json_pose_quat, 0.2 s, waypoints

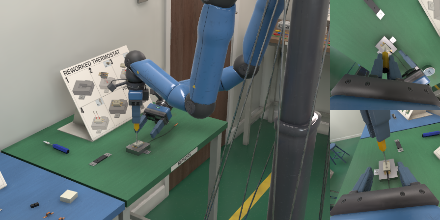R 435 81 62, 0 91 -42, 100 0 0, 66. L 438 132 134, 0 0 -100, 56 -83 0, 17. Base. Camera -571 1479 916, 50 -76 -41, -83 -55 1
{"right": {"position": [0.435, 0.081, 0.062], "rotation": [0.380, -0.595, -0.598, -0.379], "gripper": 0.066}, "left": {"position": [0.438, 0.132, 0.134], "rotation": [0.001, 0.957, 0.290, 0.001], "gripper": 0.017}, "base": [0.000, 0.000, 0.000]}

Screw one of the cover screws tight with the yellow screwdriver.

{"right": {"position": [0.436, 0.081, 0.062], "rotation": [0.379, -0.595, -0.599, -0.378]}, "left": {"position": [0.438, 0.131, 0.139], "rotation": [0.001, 0.949, 0.315, 0.000], "gripper": 0.000}, "base": [0.000, 0.000, 0.001]}
